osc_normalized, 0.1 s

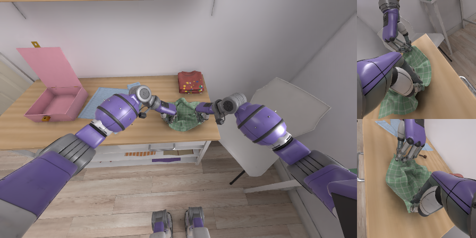R 507 -153 782, 1 1 -100, 70 71 1, 0, tips 15 36 125, 21 49 125, 6 52 126, -12 48 122. L 512 10 782, 0 -1 -100, -5 100 -1, 0, tips 15 -41 123, 22 -51 126, 5 -49 124, -13 -47 122. Base. Head -5 55. Camera 156 -6 1308, 57 -5 -82, -9 -100 0

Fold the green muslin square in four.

[0.009, -0.005, 0.061, 0.002, 0.003, 0.005, 1.00, 0.000, 0.000, 0.000, 0.000, 0.000, 0.000, 0.000, 0.000, 0.000, 0.000, 0.000, 0.000, 0.007, 0.002, 0.063, 0.000, -0.004, 0.015, 1.00, 0.000, 0.000, 0.000, 0.000, 0.000, 0.000, 0.000, 0.000, 0.000, 0.000, 0.000, 0.000, 0.000, 0.000, 0.000, 0.000, 0.000]
